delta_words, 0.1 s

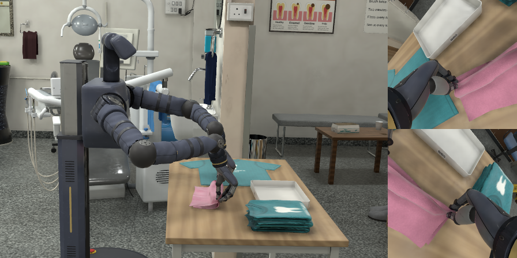R 124 661 1839, -34 94 -2, 94 34 6, 0, tips 17 41 125, 22 52 126, 7 49 126, -12 47 121, -28 49 109. L 135 661 2056, -34 94 1, -94 -34 5, 0, tips 16 -41 125, 22 -52 126, 3 -46 124, -13 -47 122, -27 -49 109. Base. Camera 705, 1 21 98, 100 -3 0

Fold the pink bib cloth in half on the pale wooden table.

R right 15 down 7 away 1 tipleft 2 open 1t503536480i497478490m497488494r500500500l500500500 L right 16 down 7 ccw 1 tipleft 2t504463479i497523489m502507496l500500500
